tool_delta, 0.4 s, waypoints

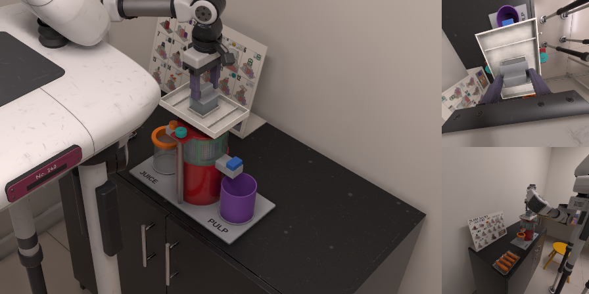R 4 920 1265, 0 100 1, -67 0 -75, 56. Base. Camera 1267, 3 66 75, 100 -5 0

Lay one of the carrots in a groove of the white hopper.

R497501473501500500476 B499500500
